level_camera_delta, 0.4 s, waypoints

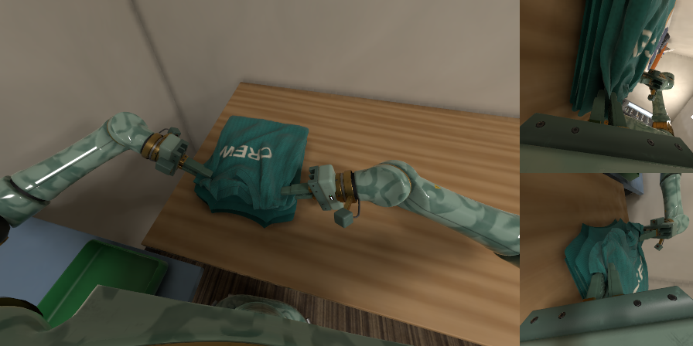R 69 393 220, -83 52 19, -50 -85 16, 7. L -143 391 275, 82 52 -23, 51 -85 -9, 8. Base. Head 9 54. Camera 448, 0 81 58, 100 0 0

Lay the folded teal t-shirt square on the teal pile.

R506500498500500501498 L494500501500500499498 B500500500
